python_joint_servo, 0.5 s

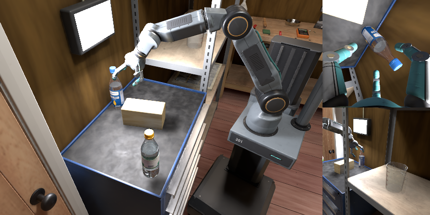R joints 59 30 79 -24 45 9, 378 -593 192, 17 -53 -83, 25 -79 56, 97, tips 0 -57 147, 49 28 147, -49 28 147. Torso joints 539. Camera 982 65 720, -62 -46 -63, -59 80 0
arm.servo_j([1.029, 0.519, 1.378, -0.416, 0.785, 0.158])
arm.gripper.move(0.097)
arm.move_thumb(0.000, -0.057, 0.147)
arm.move_index(0.049, 0.028, 0.147)
arm.move_middle(-0.049, 0.028, 0.147)
torso.move(0.539)

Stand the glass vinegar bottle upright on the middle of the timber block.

arm.servo_j([1.033, 0.581, 1.385, -0.406, 0.707, 0.196])
arm.gripper.move(0.098)
arm.move_thumb(0.000, -0.058, 0.147)
arm.move_index(0.049, 0.028, 0.146)
